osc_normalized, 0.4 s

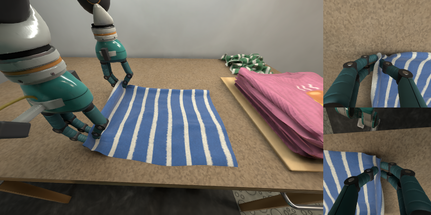R 241 240 836, 2 -2 -100, -40 92 -3, 1, tips 0 -5 146, 12 14 147, -12 11 148. L 439 328 837, 2 -2 -100, 39 -92 3, 0, tips 0 9 145, 12 -7 146, -12 -6 147. Base. Head 26 43. Camera 183 36 1051, 66 32 -68, 44 -90 0

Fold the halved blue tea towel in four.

[0.025, -0.069, 0.187, 0.084, 0.033, 0.002, 1.00, 0.000, 0.000, 0.000, 0.000, 0.000, 0.000, 0.000, 0.000, 0.000, 0.030, -0.066, 0.195, 0.090, 0.017, -0.003, 1.00, 0.000, 0.000, 0.000, 0.000, 0.000, 0.000, 0.000, 0.000, 0.000, 0.000, 0.000, 0.000, 0.000, 0.000]
